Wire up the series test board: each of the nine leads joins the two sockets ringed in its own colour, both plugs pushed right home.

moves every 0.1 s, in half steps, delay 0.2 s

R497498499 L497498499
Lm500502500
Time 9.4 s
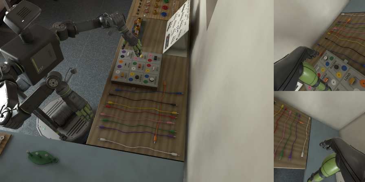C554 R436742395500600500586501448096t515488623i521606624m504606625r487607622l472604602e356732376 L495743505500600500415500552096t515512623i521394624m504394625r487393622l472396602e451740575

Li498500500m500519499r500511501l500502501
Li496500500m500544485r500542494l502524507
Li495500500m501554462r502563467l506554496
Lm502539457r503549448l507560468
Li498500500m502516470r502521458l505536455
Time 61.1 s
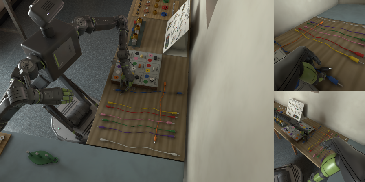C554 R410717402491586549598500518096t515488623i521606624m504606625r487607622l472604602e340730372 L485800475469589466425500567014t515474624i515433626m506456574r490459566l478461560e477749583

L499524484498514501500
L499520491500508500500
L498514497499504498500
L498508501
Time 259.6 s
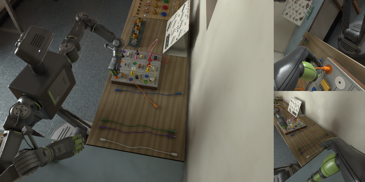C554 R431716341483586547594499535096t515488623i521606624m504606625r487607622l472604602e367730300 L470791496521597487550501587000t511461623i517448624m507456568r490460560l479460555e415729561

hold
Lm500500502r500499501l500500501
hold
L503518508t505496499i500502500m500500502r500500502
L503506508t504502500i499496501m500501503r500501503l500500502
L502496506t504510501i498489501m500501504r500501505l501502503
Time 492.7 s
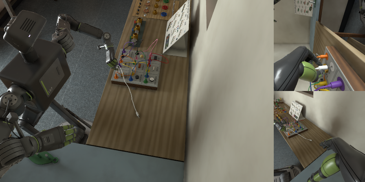C554 R426698343483587547594500534096t515488623i521606624m504606625r487607622l472604602e362712301 L472789510563571469534510593002t515465624i516442625m506455563r490457556l478458551e384730558

Lt502486496i502513496
L502502499i502512496
hold
L501502502t502487496
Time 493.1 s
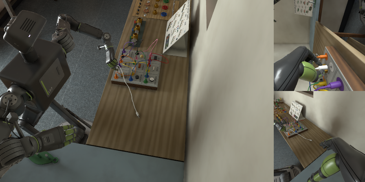C554 R426698343483587547594500534096t515488623i521606624m504606625r487607622l472604602e362712301 L472790510563571469534510593002t515465624i516441625m506455563r490457556l478458551e384730558

hold
L497498499
L497500499
L499500498
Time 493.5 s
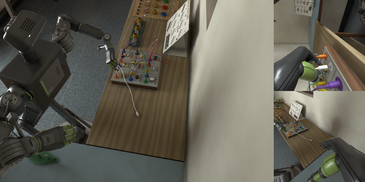C554 R426698343483587547594500534096t515488623i521606624m504606625r487607622l472604602e362712301 L472791510563571469534510594002t515465624i516441626m506455563r490457556l478458551e385731558

L501500497
hold
L500500500
hold
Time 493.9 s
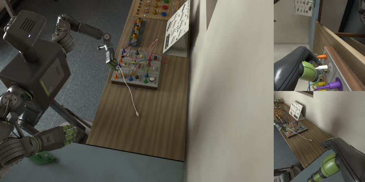C554 R426698343483587547594500534096t515488623i521606624m504606625r487607622l472604602e362712301 L472791510563571469534510594002t515465624i516441626m506455563r490457556l478458551e384731558

hold
L500502500511500498500
L499502498520500494500
L499504498516500495500
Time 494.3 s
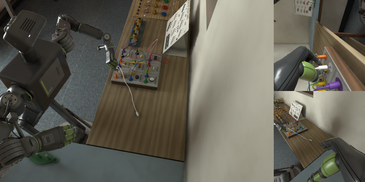C554 R426698343483587547594500534096t515488623i521606624m504606625r487607622l472604602e362712301 L472791510563571469534510593001t514465624i516441626m506455563r490457556l478458551e385731558

L501504502
L502506503500500500500
L502508503
hold
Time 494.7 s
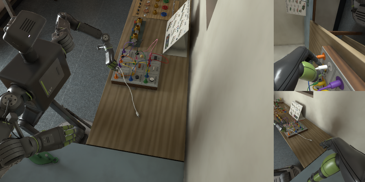C554 R426698343483587547594500534096t515488623i521606624m504606625r487607622l472604602e362712301 L472791510565572477534499594001t515464624i516441626m506455563r490457556l478458551e384728559

hold
hold
L498506504500500496500t504485495i503515495
L496506505497500492500t504484494i503516494
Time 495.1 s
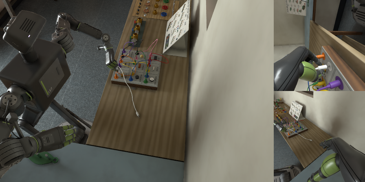C554 R426698343483587547594500534096t515488623i521606624m504606625r487607622l472604602e362712301 L472792510565572476534500594001t514464624i516441626m506455563r490457556l478458551e385728558

L498506504499500498500
L504504502503500508500
L508504502507500515500
L510504501507500515500
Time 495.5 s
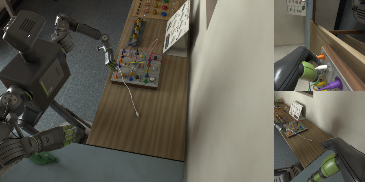C554 R426698343483587547594500534096t515488623i521606624m504606625r487607622l472604602e362712301 L471792510567570475534500594001t514464624i516441626m506455563r490457556l478458551e383730558

L504504502500500504500
L496506505496500490500
L493508507495500484500
L493508507496500486500
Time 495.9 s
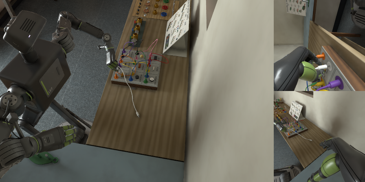C554 R426698343483586547594500534096t515488623i521606624m504606625r487607622l472604602e362712301 L472792510563574476535500594001t515464624i516441626m506455563r490457556l478458551e387726559

L498506504499498498500
L506502501504498510500
L509502499505500516500
L509502499504500514500
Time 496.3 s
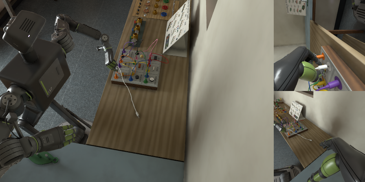C554 R426698343483587547594500534096t515488623i521606624m504606625r487607622l472604602e362712301 L472792510567570476534500594001t515464624i516441626m506455563r490457556l478458551e382730557

L502502503502500503500
L496502505498500494500
L497502502497500492500
L498502501
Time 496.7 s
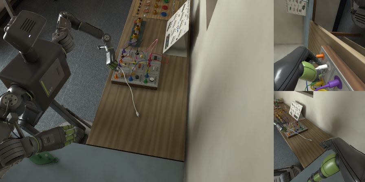C554 R426698343483587547594500534096t515488623i521606624m504606625r487607622l472604602e362712301 L472792510563574477534500594001t516464624i516441626m506455563r490457556l478458551e387727559

hold
hold
L503496501506500513500t501489496i502512496
L504490500510500527500t500496499i500504499
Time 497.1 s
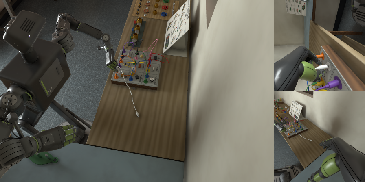C554 R426698343483587547594500534096t515488623i521606624m504606625r487607622l472604602e362712301 L472792510565572476534500594001t516464624i516441626m506455563r490457556l478458551e385728559

L505486497511500533500t500501500i500499500
L505484497511500533500t499503500i499497500
L504482495513500532500i500497500
L504480495513500532500
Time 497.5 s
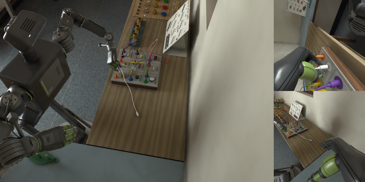C554 R426698343483587547594500534096t515488623i521606624m504606625r487607622l472604602e362712301 L472791510547586482535501594004t516466624i516438626m506455563r490457556l478458551e396719562

L504484495511500533500t500501500m500500502r500501502l500501501
L505488497510500531500t500501500m500500504r500503503l500501503
L503492498506500517500t499501500i499501499m500501504r500502506l500501503
L500496500503498505500t499501500m500503505r500501504l501501506
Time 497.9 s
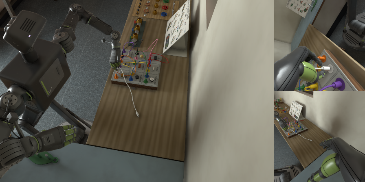C554 R426698343483587547594500534096t515488623i521606624m504606625r487607622l472604602e362712301 L472788510527596489535501594007t516468624i516436626m506455564r490458557l478459552e406715563

Lm500502505
Lt500501500m500500503r500500502l501501504
Lt500496500i501504500m500498505r500500504
hold
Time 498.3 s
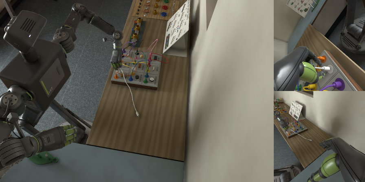C554 R426698343483587547594500534096t515488623i521606624m504606625r487607622l472604602e362712301 L472788510522597492534500594006t515469624i515437625m506458570r490460562l479460558e410714563

L500500500t500496500i500504500
Lt500496500i500504500
Lt500498499i500502499
L497500499t500492497i501508497m500500498r500500499l500500499
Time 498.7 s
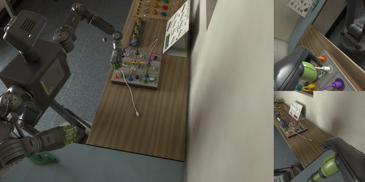C554 R426698343483587547594500534096t515488623i521606624m504606625r487607622l472604602e362712301 L472788510522597492534500594001t515464624i516441625m506456575r490460566l479461559e410714563

L497502499t500498499i500502499m500500499r500499500l500500501
L498506501t500492498i501508498m500501498r500499498l500500499
L498510501t502486495i503514495m500500497r500500497l501500497
L498514501t502484494i503516494m500500497r500500497
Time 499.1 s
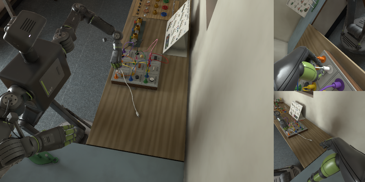C554 R426698343483587547594500534096t515488623i521606624m504606625r487607622l472604602e362712301 L472788510522597491534501594000t515462623i516444624m506456573r490460565l479461559e410714563

L499518503m500500497r500500497
L499520503m500500497r500500497l500500498
L499524506m500500497l500500498
L499528506m500500497r500500497l500499498
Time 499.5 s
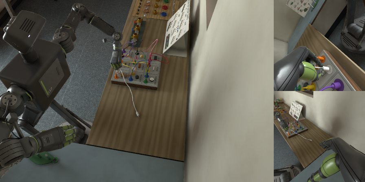C554 R426698343483587547594500534096t515488623i521606624m504606625r487607622l472604602e362712301 L472789510523597491534501594000t514460623i517445624m507456570r490460561l479461556e411714563

L500532504
L502534506m500500497r500499497l500499498
L500536507
L502534506
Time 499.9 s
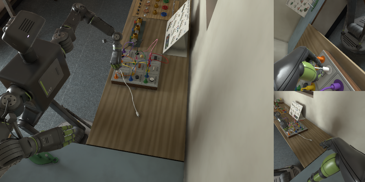C554 R425698343483586547594499534096t515488623i521606624m504606625r487607622l472604602e362712301 L472790509523597491534501594000t512462623i517447624m507456566r490460558l479460554e411714562

Lm500499498r499499499l500499499
hold
hold
L503514505t505485495i501510496m500500501r500499500
L503500505t504495498i500500499m500499503r500500502l500500501
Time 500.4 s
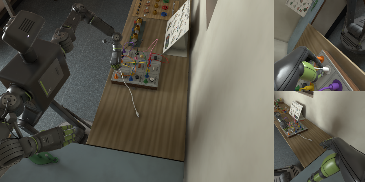C554 R425698343483587547594499534096t515488623i521606624m504606625r487607622l472604602e362712301 L472791510523597491534501594000t512463623i517448623m507455563r490458556l478459552e412714562

L502490503t503507500i498490501m500503507r500501505l501502506
L501480502t502511501i498487501m500503507r500502508l500502504
L490470504t501512502i498487502m500501507r500501507
L481462503503498501500t500506501i499494501l500500502
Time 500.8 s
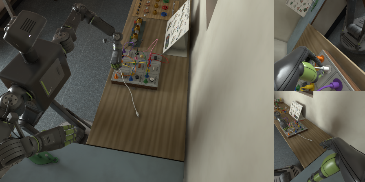C554 R427698343483587547594500534096t515488623i521606624m504606625r487607622l472604602e362712301 L472790510522597491534501594001t515465623i516441624m507457568r490459560l478460555e411713563

L480456498507486503500
L487452494510474508500i500501500m499500501
L496450490512468511500l501500502
L501450487512468511500m500500501e497496499
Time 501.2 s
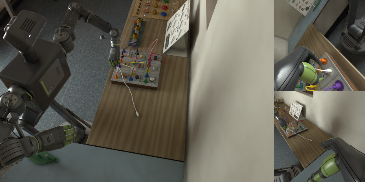C554 R426698343483587547594500534096t515488623i521606624m504606625r487607622l472604602e362712301 L469780510520598498524497597014t515474624i515433626m506457574r490460566l478460558e404712563

L506450484512468511500e503502501
L511452479512466511500e521494499
L516460469510466512500e537490498
L518472460510466515500
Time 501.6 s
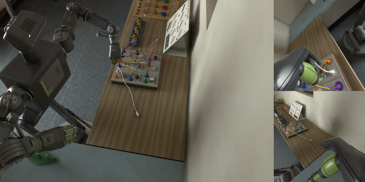C554 R426698343483587547594500534096t515488623i521606624m504606625r487607622l472604602e362712301 L470769508510599511500489599014t515474624i515433626m506457574r490460566l479461559e405711563

L521482454507466515500
L524492452505466516500
L526500451503468517500
L526506451502466515500
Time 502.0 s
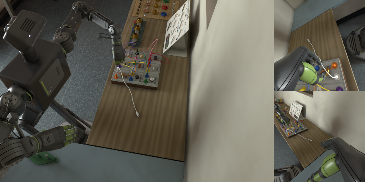C554 R426698343483587547594500534096t515488623i521606624m504606625r487607622l472604602e362712301 L473765500497599517480483596014t515474624i515433626m507457574r490460566l479461559e413710562

L524508452501466513500
L524510452500466514500
L524512452496466517500
L522514453495466515500
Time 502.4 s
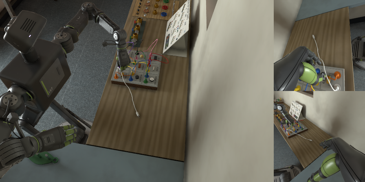C554 R427698343483587547594500534096t515488623i521606624m504606625r487607622l472604602e362712301 L479767489480597516459477588014t515474624i515433626m507457574r490460566l479461559e428709559

L522516456493466511500
L522518456492466510500
L521518458490466511500
L519518459489466509500
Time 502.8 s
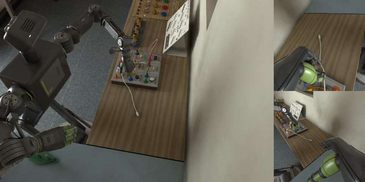C554 R427698343483587547594500534096t515488623i521606624m504606625r487607622l472604602e362712301 L484770478467594505440475576014t515474624i515433626m507457574r490460566l479461559e439710554

L519518459488466507500
L519518459487466506500
L518520460486466504500
L516520462485466502500e517502489
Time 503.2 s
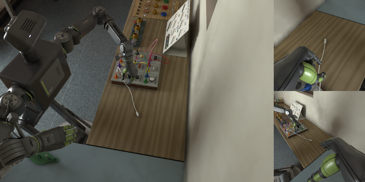C554 R426698343483587547594500534096t515488623i521606624m504606625r487607622l472604602e362712301 L489774468461591487424476560014t515474624i515433626m507457574r490460566l479461559e445711551

L516522462484466501500
L517520463486466500500
L514522465487466499500
L514524465486466497500
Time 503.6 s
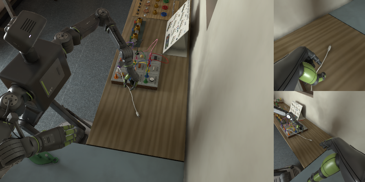C554 R426698343483587547594500534096t515488623i521606624m504606625r487607622l472604602e362712301 L493779459465588468411480541014t515474624i515433626m507457574r490460566l479461559e449712548

L511524465485464495500
L511524465485464495500
L512524466484466494500
L511526469486466492500
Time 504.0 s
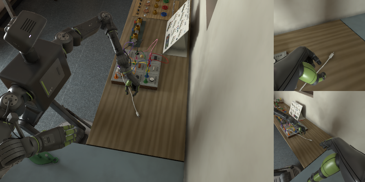C554 R426698343483587547594500534096t515488623i521606624m504606625r487607622l472604602e362712301 L497785450478584451403485519014t515474624i515433626m507457574r490460566l479461559e453716545

L511526469487464491500
L509528469487464491500
L510530470489464490500
L509530473489464490500
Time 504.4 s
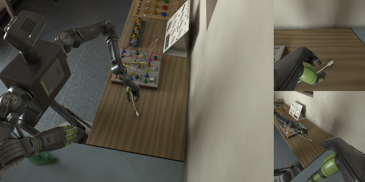C554 R426698343483587547594500534096t515488623i521606624m504606625r487607622l472604602e362712301 L500791442496580440401491494014t515474624i515433626m507457574r490460566l479461559e456725540

L507530474490466488500e511556458
L504530476490468488500
L502526480492472491500
L501522487494476494500
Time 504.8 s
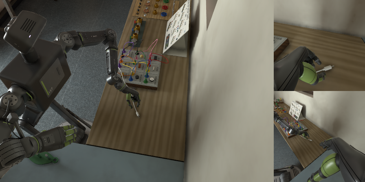C554 R426698343483587547594500534096t515488623i521606624m504606625r487607622l472604602e362712301 L503798436519574436405498470014t515474624i515433626m507457574r490460566l479461559e459738532

L501512494497488495500
hold
L498498501500500500500
hold
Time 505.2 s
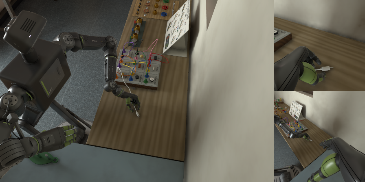C554 R426698343483586547594500534096t515488623i521606624m504606625r487607622l472604602e362712301 L505802433531571436410500457014t515474624i515433626m507457574r490460566l479461559e459747525

L500498500
L506504494500504500500
L510510486500508500500
L513518483500510500500
L513520483500512500500
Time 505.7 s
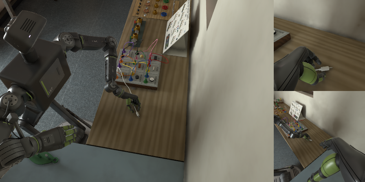C554 R426698343483586547594500534096t515488623i521606624m504606625r487607622l472604602e362712301 L505803432529571436409500459014t515474624i515433626m507457574r490460566l479461559e459747524

L508516490
L502512496
L498508501
Lt499499500
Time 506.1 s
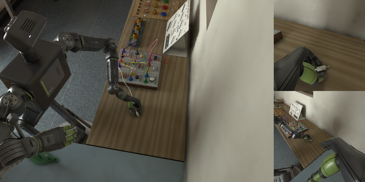C554 R426698343483586547594500534096t515488623i521606624m504606625r487607622l472604602e362712301 L508807429525571434407500464014t515474624i515433626m507457574r490460566l479461559e460748522

hold
hold
L498506501502500499500t499495500i500505500
L499504498
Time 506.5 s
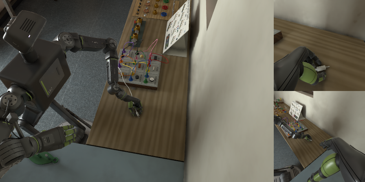C554 R426698343483586547594500534096t515488623i521606624m504606625r487607622l472604602e362712301 L508807429526570434407501464013t516473624i515433625m507457574r490460566l479461559e460749521

Li500506500
Lt498495500i500506500
Lt498495500i500506500
Lt499495500i501507500
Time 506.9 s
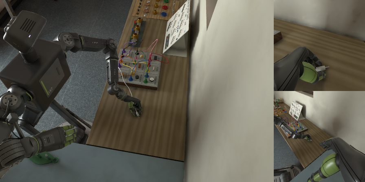C554 R426698343483586547594500534096t515488623i521606624m504606625r487607622l472604602e362712301 L508807428526571434407502464007t517470625i515438626m507457574r490460566l479461559e460749521

Lt499494499i501508499
L495504503t499497499i501505499
L497500502t499492498i501509497m500500499r500500499l500500499
L497498502t499488496i502513495m500500497r500500497l500500497e504494500
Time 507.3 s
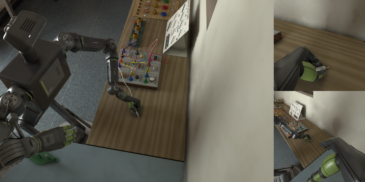C554 R426698343483586547594500534096t515488623i521606624m504606625r487607622l472604602e362712301 L508807428526571434407502464002t517467625i516442627m506457574r490460566l479461559e460749521

L497490502t500487496i502513495e506490501
L498484504t499491497i501509497m500500497r500500497l501499498
L499476503t500494498i501506498m500500497r500500497l501499498
L499474503m500500497l500499498
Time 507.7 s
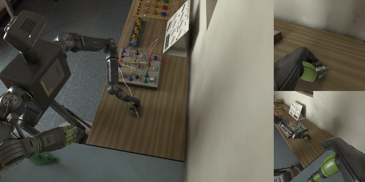C554 R426698343483586547594500534096t515488623i521606624m504606625r487607622l472604602e362712301 L508806428526571434407501464001t516466625i516443626m507457572r490460563l478460557e461748521

L498482501t501493498m500500497r500499498l500500498
hold
hold
hold
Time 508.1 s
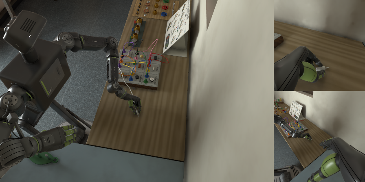C554 R426698343483586547594500534096t515488623i521606624m504606625r487607622l472604602e362712301 L508802428526571435407501464002t516467625i516442626m507456568r490459560l479459554e461746522

L496482512503502501500t501491497i501508497m500499499r500499499
L493464523509504504500i501509497m500499498r500499498l500499499
L493450533519508507500m500499498
L490444540527510509500m500500498r500499498l500499499e514438526
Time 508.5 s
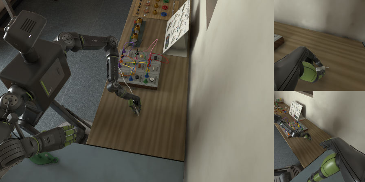C554 R426698343483586547594500534096t515488623i521606624m504606625r487607622l472604602e362712301 L507800430525572436406501465002t516466624i516442626m507456567r490458559l479460554e461745523

L490440544532512510500t502490497i502510497m500500498l500500499
L488442545534514509500t502488497i502512496m500500498r500499498l500500499
L486442549536514508500t502486496i502513495l500500499
L485446552536514508500t501485495i502515494
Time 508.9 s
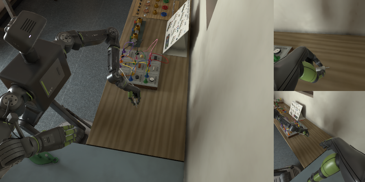C554 R426698343483586547594500534096t515488623i521606624m504606625r487607622l472604602e362712301 L505788439515586451404501473002t516466624i516443626m507455564r490457557l478459552e463733529

L488448552535512506500t502483494i503516494m500500499
L489450554536512505500t502481493i503518493
L490454559535514504500t502482494
L490458559535514504500
